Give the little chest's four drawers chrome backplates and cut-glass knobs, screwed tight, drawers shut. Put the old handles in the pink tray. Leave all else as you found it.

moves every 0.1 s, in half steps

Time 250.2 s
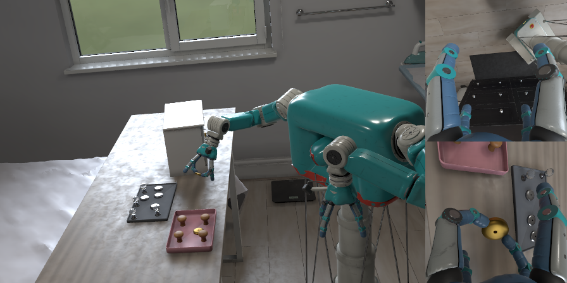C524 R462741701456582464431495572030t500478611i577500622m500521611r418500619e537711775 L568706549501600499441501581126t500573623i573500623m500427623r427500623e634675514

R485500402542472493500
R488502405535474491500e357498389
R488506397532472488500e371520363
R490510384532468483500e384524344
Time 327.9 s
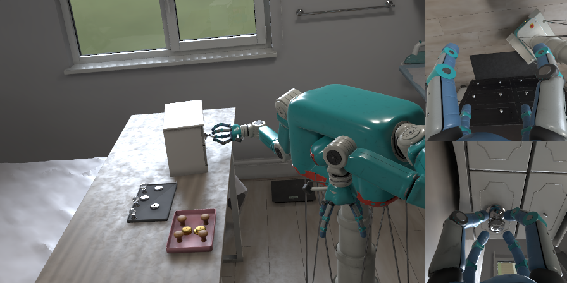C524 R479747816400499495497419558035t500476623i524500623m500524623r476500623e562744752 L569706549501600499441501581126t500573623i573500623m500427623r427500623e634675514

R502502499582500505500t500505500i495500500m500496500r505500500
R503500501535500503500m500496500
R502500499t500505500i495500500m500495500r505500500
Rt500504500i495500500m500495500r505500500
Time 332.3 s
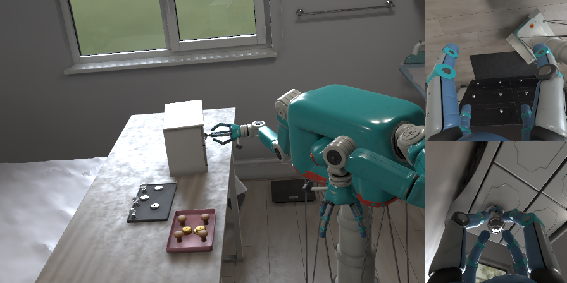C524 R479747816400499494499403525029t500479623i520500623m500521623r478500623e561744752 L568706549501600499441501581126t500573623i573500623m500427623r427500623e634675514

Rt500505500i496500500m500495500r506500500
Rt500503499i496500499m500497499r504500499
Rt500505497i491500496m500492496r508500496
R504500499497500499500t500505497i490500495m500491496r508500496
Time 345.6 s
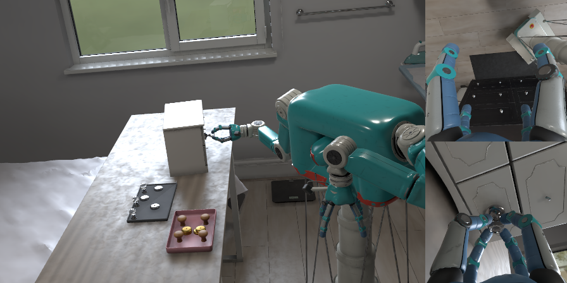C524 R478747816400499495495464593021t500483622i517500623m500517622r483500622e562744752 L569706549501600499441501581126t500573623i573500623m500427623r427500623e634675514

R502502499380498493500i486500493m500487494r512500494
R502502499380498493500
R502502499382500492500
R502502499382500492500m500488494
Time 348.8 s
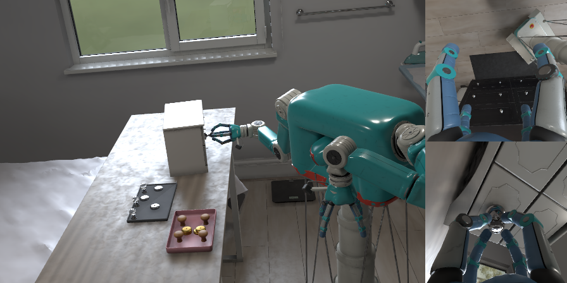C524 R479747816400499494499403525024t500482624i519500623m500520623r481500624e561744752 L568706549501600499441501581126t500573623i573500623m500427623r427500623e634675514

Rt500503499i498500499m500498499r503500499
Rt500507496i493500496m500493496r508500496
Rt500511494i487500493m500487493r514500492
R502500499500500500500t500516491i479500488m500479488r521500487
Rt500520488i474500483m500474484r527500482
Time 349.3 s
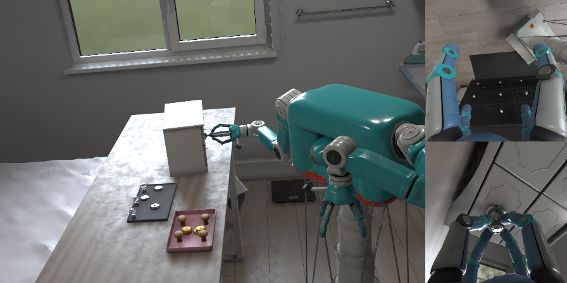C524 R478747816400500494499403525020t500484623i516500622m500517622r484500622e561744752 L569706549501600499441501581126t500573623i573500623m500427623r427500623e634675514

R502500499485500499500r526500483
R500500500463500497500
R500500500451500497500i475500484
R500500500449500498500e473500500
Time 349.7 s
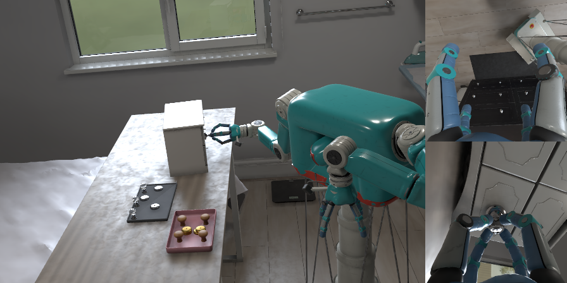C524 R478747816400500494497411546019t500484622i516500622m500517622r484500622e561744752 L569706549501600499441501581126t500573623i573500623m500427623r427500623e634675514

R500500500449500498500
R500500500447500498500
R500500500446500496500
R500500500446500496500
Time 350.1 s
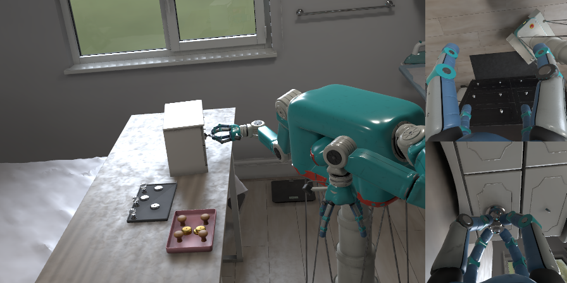C524 R478747816400500495496439579019t500484622i516500622m500517622r484500622e561744752 L569706549501600499441501581126t500573623i573500623m500427623r427500623e634675514

R500500500449500498500
R500500500449500498500
R500500500457500497500
R500500500470500499500
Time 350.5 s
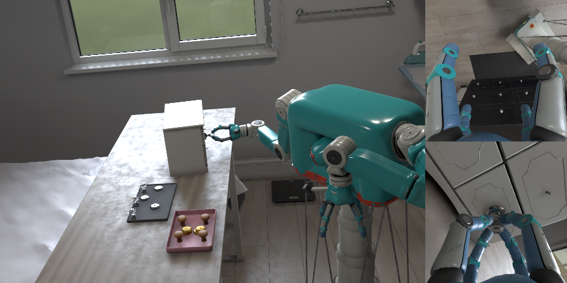C524 R478747816400500495495467594019t500484622i516500622m500517622r484500622e562744752 L569706549501600499441501581126t500573623i573500623m500427623r427500623e634675514

R500502500479500500500
R500502500481500500500
R500500500480500498500
R500500500480500498500
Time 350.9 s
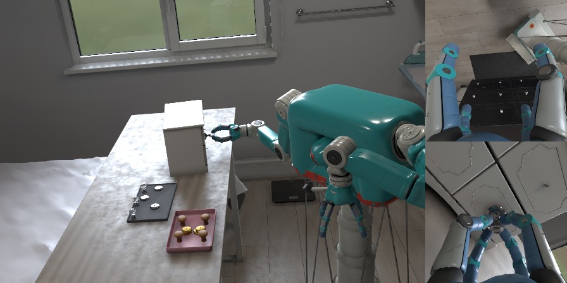C524 R478747816400500495495478597019t500485622i516500622m500517622r484500622e562744752 L569706549501600499441501581126t500573623i573500623m500427623r427500623e634675514

R500502500481500500500
R500502500481500500500
R504500499500500500500 L504502501500500500500
hold
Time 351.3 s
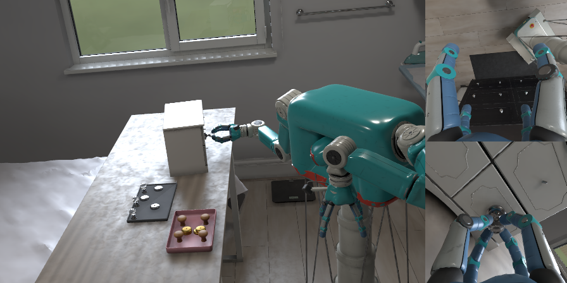C524 R478747816400500495495484599019t500485622i516500622m500517622r484500622e562744752 L569706549502600499441502581126t500573623i573500623m500427623r427500623e634675514

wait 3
R500500500500500500500
Rt500513493i482499490m500483491r519499490
R498500501t500505498i494500497m500494497r507500497
Rt500499500i501500500m500501500r499500500
Rt500498500i502500500m500502500r498500500
Rt500497500i503500500m500503500r497500500
Rt500496500i504500500m500504500r496500500
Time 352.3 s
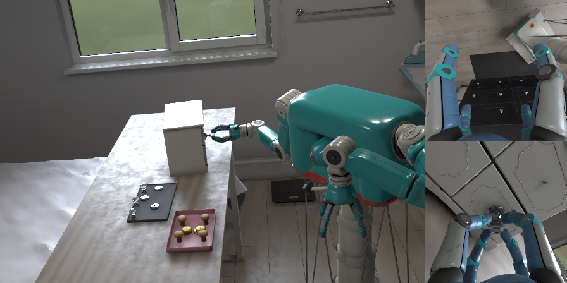C524 R478747816400500495495484599024t500481623i519500622m500519622r481500623e562744752 L569706549502600499441502581126t500573623i573500623m500427623r427500623e634675514

Rt500493500i507500500m500508501r493500500
Rt500492500i506500501m500506501
Rt500495500m500504501
Rt500499501
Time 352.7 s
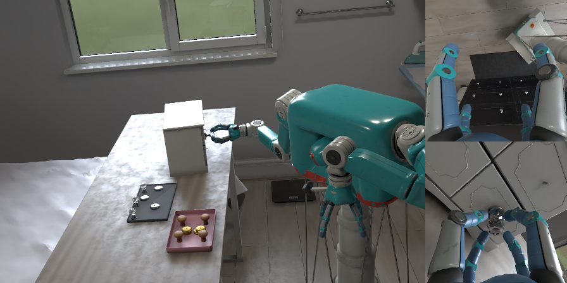C524 R478747816400500495495484599038t500474623i525500623m500525623r475500623e562744752 L569706549502600499441502581126t500573623i573500623m500427623r427500623e634675514

R506502500t500497500i505500500m500504500r496500500
R513502500i504500500m500504500
R523500501i504500500r496500501
R536496501
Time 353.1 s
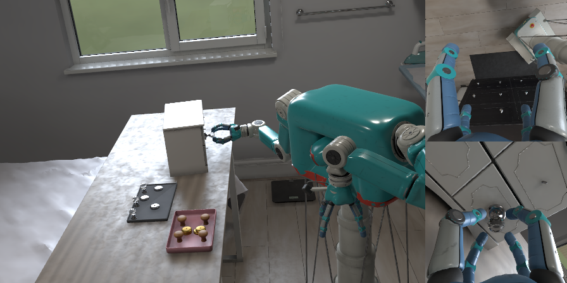C524 R480747816400500495495484599044t500471623i528500623m500529623r472500623e563744752 L569706549502600499441502581126t500573623i573500623m500427623r427500623e634675514

R545494502
R540492502
R530492501
R517496501
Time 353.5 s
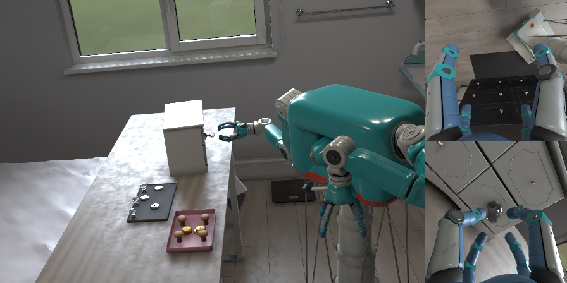C524 R487745817400500495495484599045t500471623i529500623m500529623r470500624e568745751 L569706549502600499441502581126t500573623i573500623m500427623r427500623e634675514

hold
hold
hold
R503496501 L506496500
R503482501e491480505 L506484500e458492505
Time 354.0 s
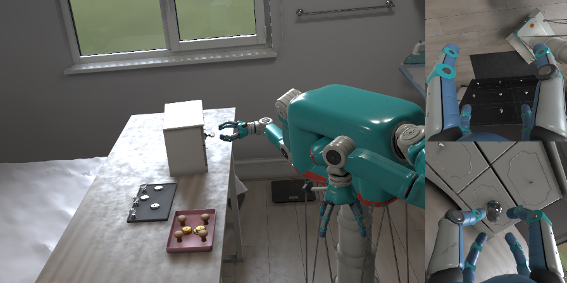C524 R488745817400500495495484599045t500471623i529500623m500529623r470500624e568744751 L569706549502600499441502581126t500573623i573500623m500427623r427500623e634675514

R504468501e498462507 L506468498e458476507
R506462500e496454506 L506460498e458470507
R504468499e491460505 L506468500e458474505
R502482499e489474506 L504482499
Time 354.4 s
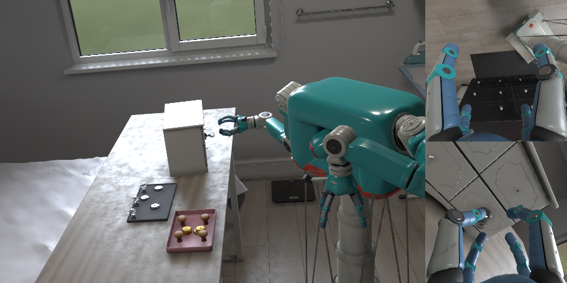C524 R488737817400500495495484599045t500471623i529500623m500529623r470500624e572736753 L569698549502600499442502581126t500573623i573500623m500427623r427500623e634667514

L504496499
hold
hold
hold
hold
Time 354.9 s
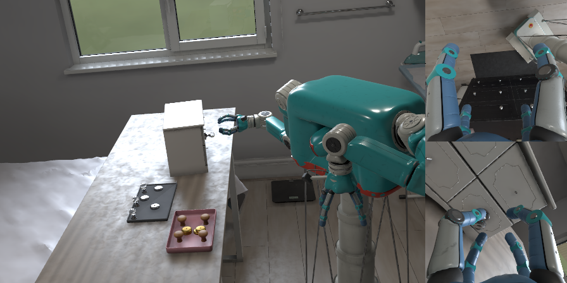C524 R488737817400500495495484599045t500471623i529500623m500529623r470500624e572735753 L569697549502600499441502581126t500573623i573500623m500427623r427500623e634666514

R504502499e477494501 L506494498e456504506
Re475486500 L506486498e458494505
Re471478501 L504478499e458484505
Re469470502 L504472501e456478506
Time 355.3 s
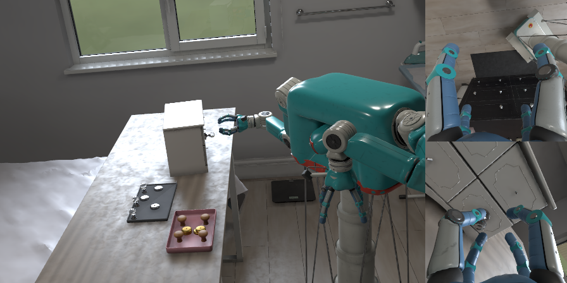C524 R488737817400500495495484599045t500471623i529500623m500529623r470500624e572732753 L569694549502600499441502581126t500573623i573500623m500427623r427500623e634663514

Re469466502 L506466500e456474506
Re470466504 L506466498e458474505
Re470468504 L506472498e456478506
R504500499e470474504 L504478499e456484506
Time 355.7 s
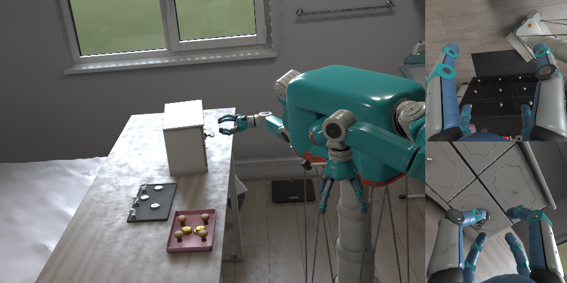C524 R488737817400500495495484599045t500471623i529500623m500529623r470500624e570725753 L569687549502600499441502581126t500573623i573500623m500427623r427500623e634656514

Re472482503 L504484501e456492506
R502500499
hold
hold
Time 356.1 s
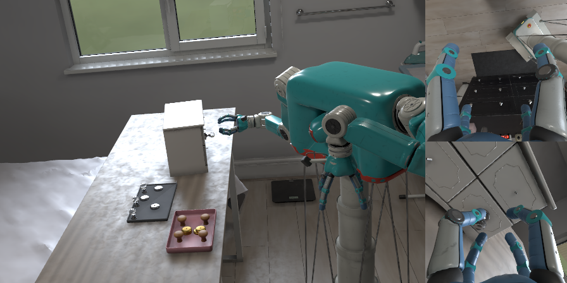C524 R488737817400500495495484599045t500471623i529500623m500529623r470500624e569722753 L569685549502600499441502581126t500573623i573500623m500427623r427500623e634654514

L506500498
hold
R504498499t500499500m500501500
R501490497498496492500
R498478492496492482500
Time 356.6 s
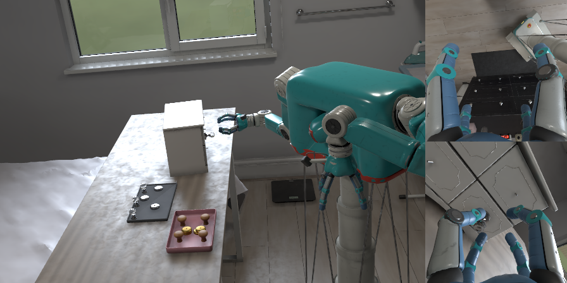C524 R487735816400504493492485599047t500470623i529500623m500530623r470500624e570722753 L569685549502600499442502581126t500573623i573500623m500427623r427500623e634654514

R497460478494488468500
R498448461492484456500i501500500r499500500
R504442436493482447500
R510444413494482443500
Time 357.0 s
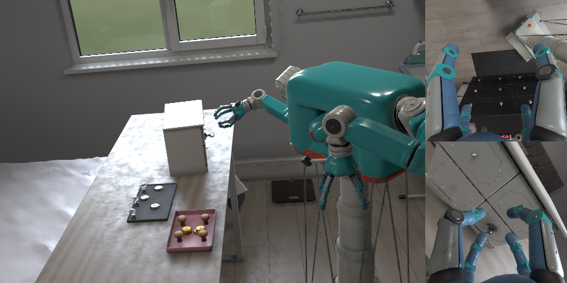C524 R486724805409537480477495597047t500470623i530500623m500530623r470500624e581717758 L569685549502600499441502581126t500573623i573500623m500427623r427500623e634654514

R517454396499486446500
R521464384502488449500t500499500
R518476374504490454500
R513482372506490460500e476478531
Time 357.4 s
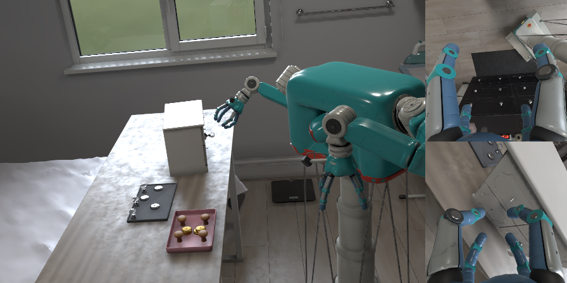C524 R489718779431568476469503595048t500469623i530500623m500530623r470500624e593708763 L569685549502600499441502581126t500573623i573500623m500427623r427500623e634654514

R504490370509492463500e448486536
R492496372512494465500i501500500m500501500e419488543
R477502377512496467500e381490547
R462506382513498468500e343492542
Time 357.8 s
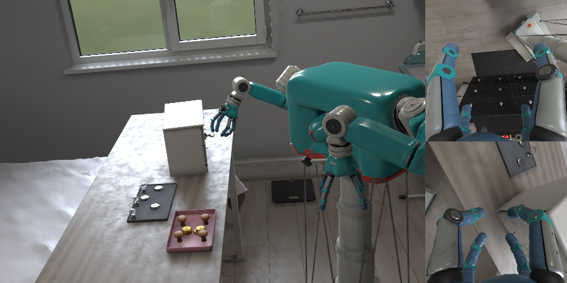C524 R487718755449584479466503594049t500469623i531500623m500531623r469500624e585704770 L569685549502600499441502581126t500573623i573500623m500427623r427500623e634654514

R443512390514500470500r499500500
R428516401514500470500
R411520420512502471500
R399524434512504473500e296452474
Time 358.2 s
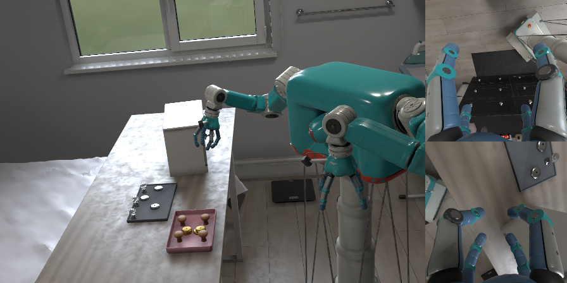C524 R468723732472595490468501595049t500469623i531500623m500531623r469500624e551701773 L569685549502600499441502581126t500573623i573500623m500427623r427500623e634654514

R392532451512506473500e313446456
R391538468510508474500
R401542480507510475500
R418544487505510477500
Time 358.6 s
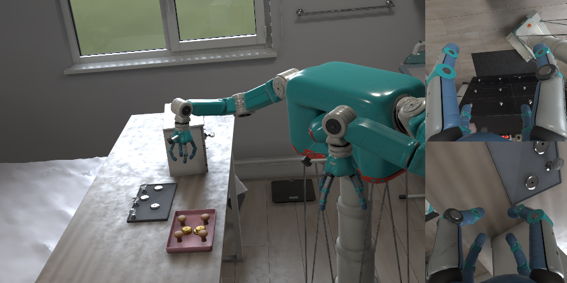C524 R448731726490599498473499596049t500469623i531500623m500531623r469500624e520693763 L569685549502600499441502581126t500573623i573500623m500427623r427500623e634654514

R445538493503508482500
R470528497500506487500
R491516499
hold
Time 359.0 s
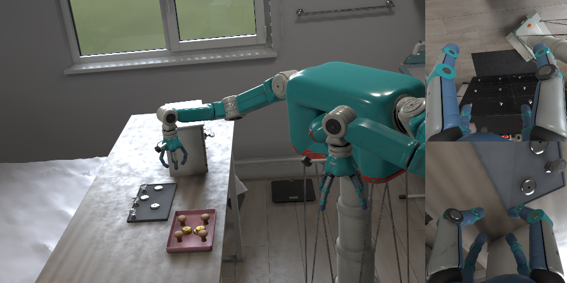C524 R438737725500600500477500597049t500469623i531500623m500531623r469500624e510692755 L569685549502600499441502581126t500573623i573500623m500427623r427500623e634654514

hold
hold
hold
hold
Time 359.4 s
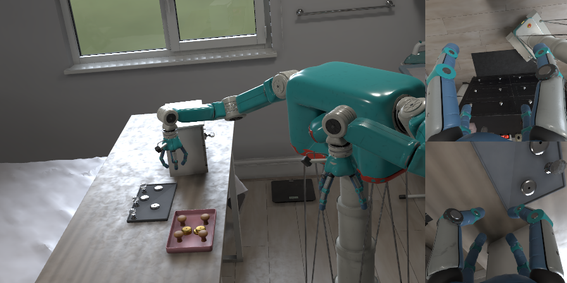C524 R438737725500600500477500597049t500469623i531500623m500531623r469500624e510692755 L569685549502600499442502581126t500573623i573500623m500427623r427500623e634654514

R506502498
hold
hold
hold
B504500505
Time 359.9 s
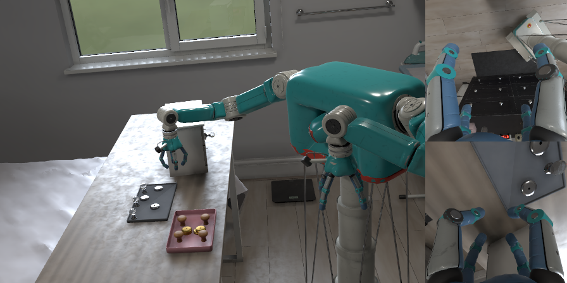C524 R438737725500600500477500597049t500469623i531500623m500531623r469500624e510692754 L569685549502600499441502581126t500573623i573500623m500427623r427500623e634654514

B516500519
R501502496 B528501538
L496506487 B535502554
R495502478 L494512477 B533503554
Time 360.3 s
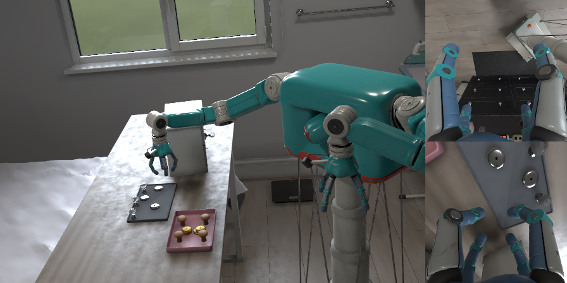C524 R426737708499600499471501596049t500469623i531500623m500531623r469500624e493692739 L569684543501600498436502577126t500573623i573500623m500427623r427500623e635654510

B522504540
R492502496
hold
R522496554 L520472556
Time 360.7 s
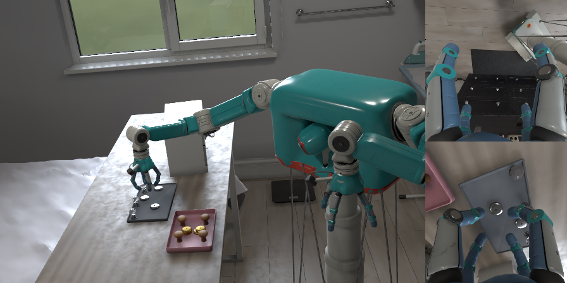C524 R415738690500600500464500593049t500469623i531500623m500531623r469500624e482692729 L569686535502600500431502572126t500573623i573500623m500427623r427500623e637654510

L509494510
hold
R492504482
hold
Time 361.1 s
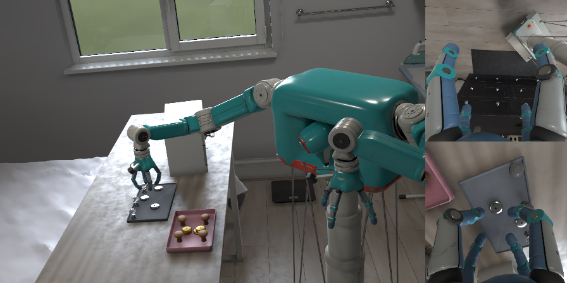C524 R414738687500600500463500593049t500469623i531500623m500531623r469500624e481692727 L569687532502600501430501572126t500573623i573500623m500427623r427500623e636654510

hold
hold
hold
R498500494t500498501i502500501m500502501r498500500 L496504493 B500500500
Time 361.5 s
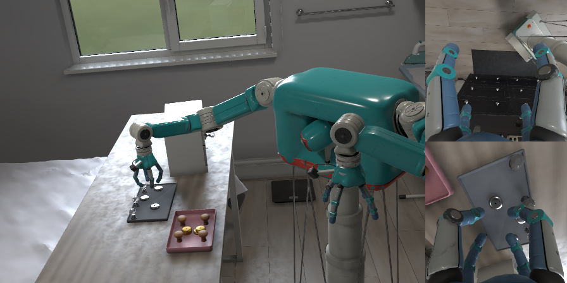C524 R416737691499600499464500593049t500469623i531500623m500531623r469500624e481692728 L570685535501600499431502572126t500573623i573500623m500427623r427500623e635654510

Rt500490503i514500503m500510503r488500502
Rt500479504i532500502m500524504r465500501
Rt500468501i553500491m500535500r451500494
Rt500470498i547500487m500533497r448500484
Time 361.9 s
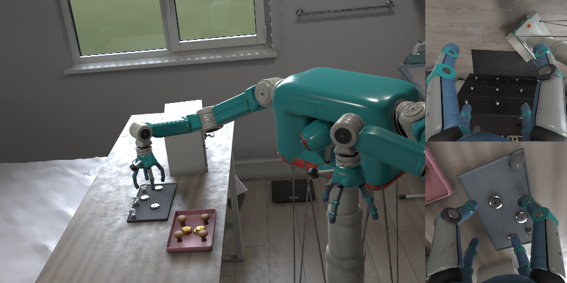C524 R416737691500600500464500593088t500450627i559500626m500551627r441500626e481692728 L570685535502600499431502572126t500573623i573500623m500427623r427500623e636654510

Ri532500487r469500487 L502498499
Rt500488497i515500491
Ri509500493r491500494
Rt500497499i507500494
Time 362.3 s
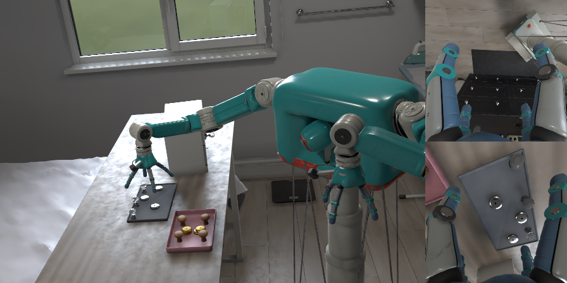C524 R416737691500600500464500593126t500428623i591500613m500572623r410500613e481692728 L570685535502600499431502572126t500573623i573500623m500427623r427500623e636654510

Rr494500495
R504500501i503500498 L503500503
R505512503e488524468 L503512503e485522501
R504530501i501500500e488548462 L503528503e485538501
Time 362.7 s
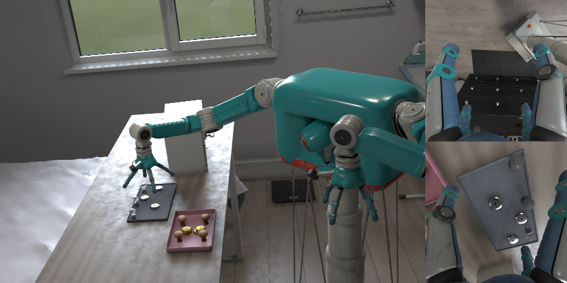C524 R416738691499600500464500593126t500427623i596500608m500572623r404500609e482694728 L570687535501600499431501572126t500573623i573500623m500427623r427500623e636655510

R504544501e490560461 L503542501e487550500
R503546501e490560461 L503546501e487552500
R504544501e490558461 L503544503e487550500
R504534501i501500499e488554462 L503534503e485544499
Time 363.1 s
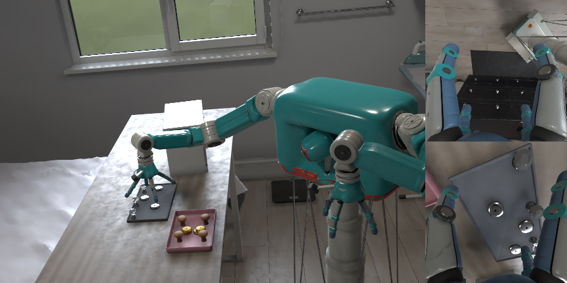C524 R416749691500600500464500593126t500427623i595500610m500572623r404500608e483707724 L570697535502600500431501572126t500573623i573500623m500427623r427500623e636665510

R504516501e488542462 L503516501e485532499
Re487520466
hold
hold
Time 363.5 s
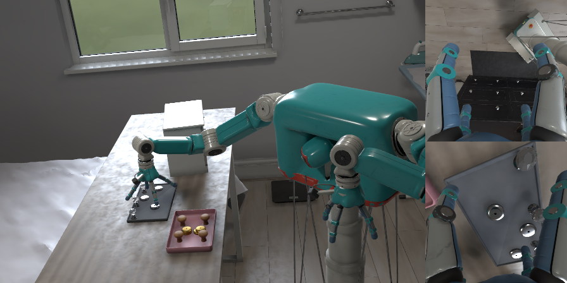C524 R416751691500600500464500593126t500427623i595500610m500572623r404500608e483713722 L570699535502600500431501572126t500573623i573500623m500427623r427500623e635668510

hold
Rt500501500m500499500
Rt500506500m500495500
hold
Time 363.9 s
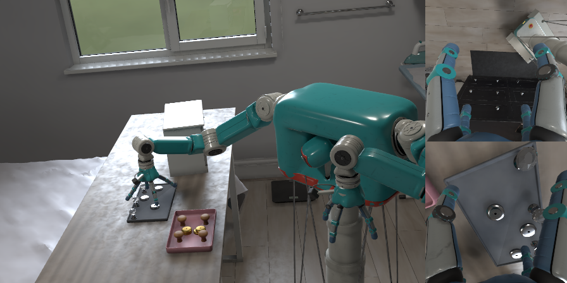C524 R416751691500600500464500593126t500429623i595500610m500571623r404500608e483713722 L570699535502600499431501572126t500573623i573500623m500427623r427500623e635668510

Rt500505500m500495500 L503498503
Rt500501500
Rt500505501i500500499m500492502r502500502
Rt500502500i501500499m500499500r500500501
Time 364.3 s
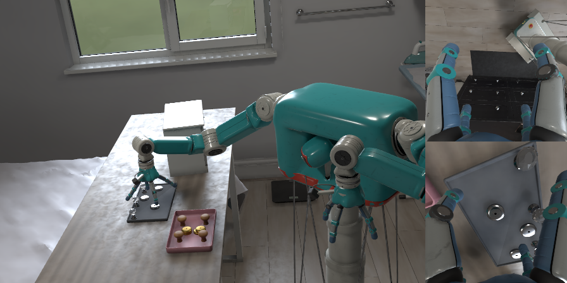C524 R416751691500600500464500593118t500434623i595500610m500565624r404500608e483713722 L570699535502600500431501572126t500573623i573500623m500427623r427500623e635668510

Rt500502501m500495501
Rt500506501i500500499m500490501r504500503
Rt500499500i503500498m500500499r501500500
Rt500504500i502500498m500495500r500500499e485490486
